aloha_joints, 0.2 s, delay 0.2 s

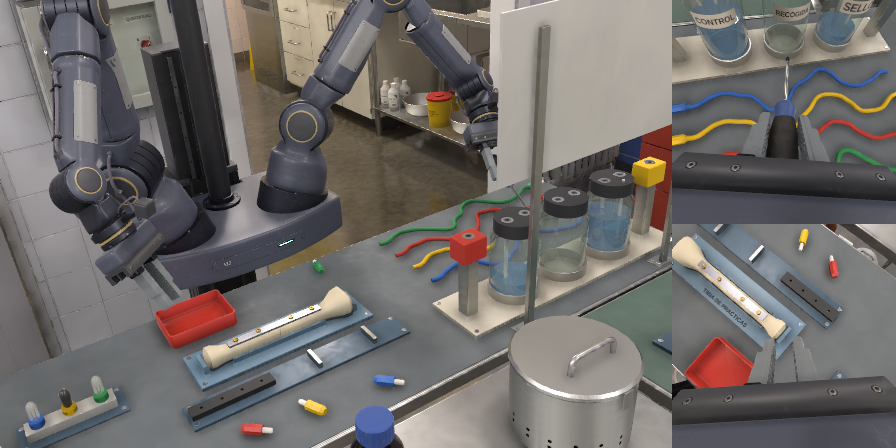R joints -49 19 -78 124 46 42 74, 400 -253 155, 36 35 -87, 70 -71 1, 20. L joints 49 19 -24 105 61 57 48, 344 530 121, 69 -21 -69, -30 -96 0, 31. Torso joints 538. Base. Camera 1340 -429 741, -78 41 -47, 51 86 -9
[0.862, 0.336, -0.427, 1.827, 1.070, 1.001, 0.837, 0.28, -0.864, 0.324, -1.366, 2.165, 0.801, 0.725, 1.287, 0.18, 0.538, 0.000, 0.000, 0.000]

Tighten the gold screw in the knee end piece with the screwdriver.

[0.588, 0.217, -0.435, 1.807, 0.603, 0.962, 1.146, 0.00, -0.861, 0.325, -1.364, 2.164, 0.802, 0.727, 1.287, 0.18, 0.538, 0.000, 0.000, 0.000]
